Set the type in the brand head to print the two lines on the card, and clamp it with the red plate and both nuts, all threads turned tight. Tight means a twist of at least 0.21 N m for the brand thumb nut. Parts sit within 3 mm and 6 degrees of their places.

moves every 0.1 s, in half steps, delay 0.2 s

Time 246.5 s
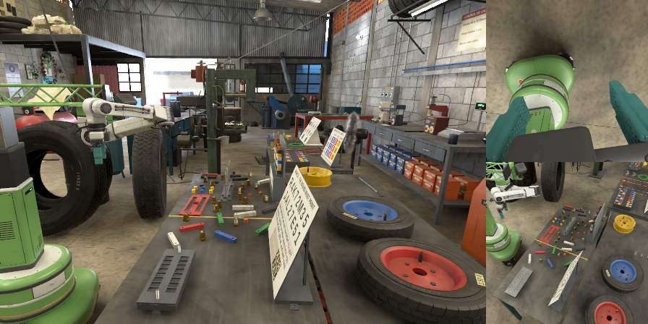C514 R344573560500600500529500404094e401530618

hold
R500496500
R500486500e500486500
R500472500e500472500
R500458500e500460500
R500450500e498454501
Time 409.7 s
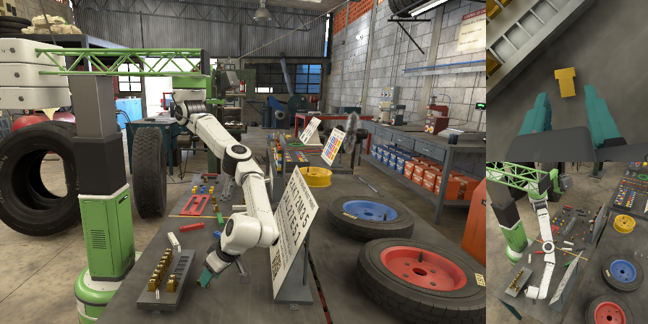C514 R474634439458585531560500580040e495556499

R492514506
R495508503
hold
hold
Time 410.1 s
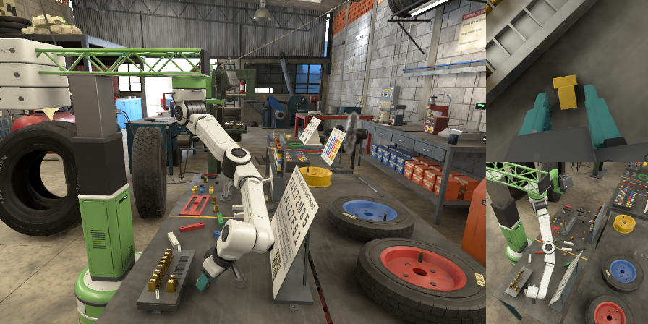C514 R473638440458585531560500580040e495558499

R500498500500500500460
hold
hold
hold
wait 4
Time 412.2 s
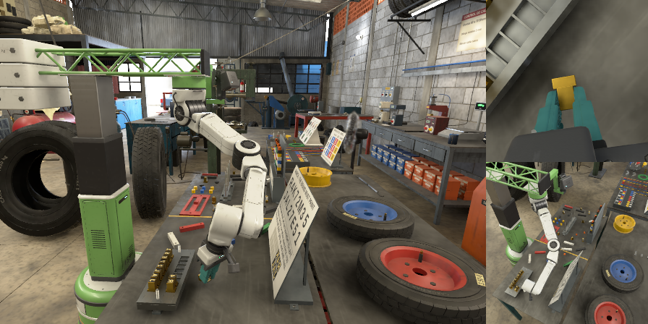C514 R474633440479596520570500571017e506550504

R506500499473522477500
R506498499472520478500
R505496497472518480500
R505496497472518480500
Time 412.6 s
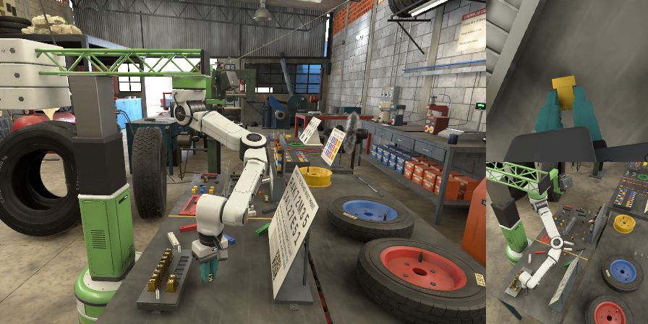C514 R476633440498600502581500559017e511545508

R505496496471520481500e517476512
R503496496469522482500
R503496496468522485500
R503496496468520485500
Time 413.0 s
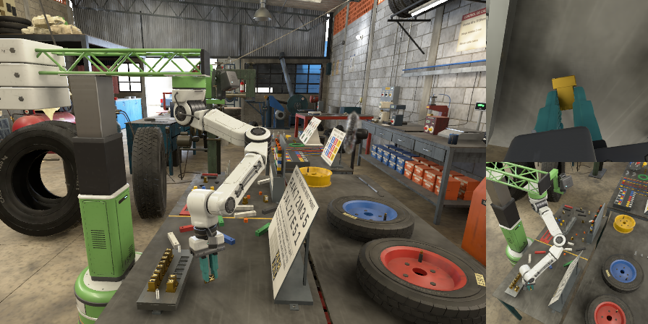C514 R477632439511597480589500546017e515540511

R501494497466520485500
R501494497465520488500
R501492497466520490500
R499492498468520489500
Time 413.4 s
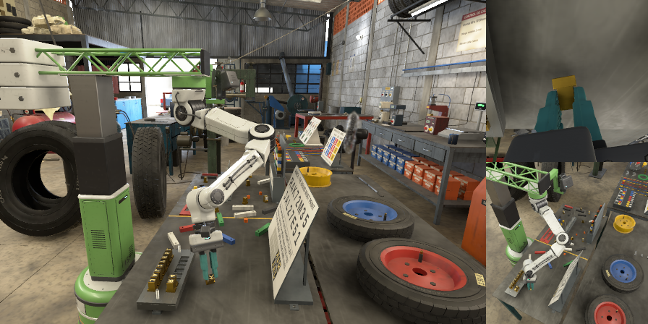C514 R477632439516588454595500532017e519540517

R498492496467520492500
R498492496465520493500
R499492498465520493500
R495492498466518494500
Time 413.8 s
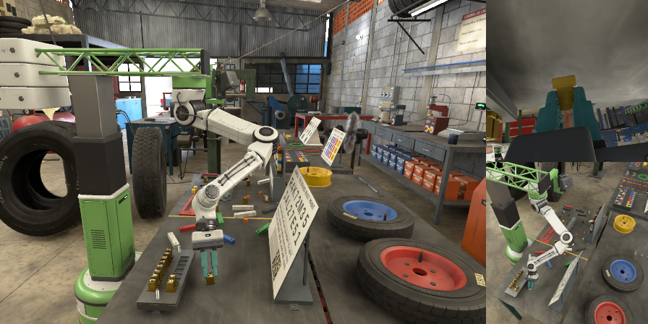C514 R477630438512572432598500518017e523545526

R496494500468518498500
R498502501475514499500
R500508500484508499500
R498516501493504499500
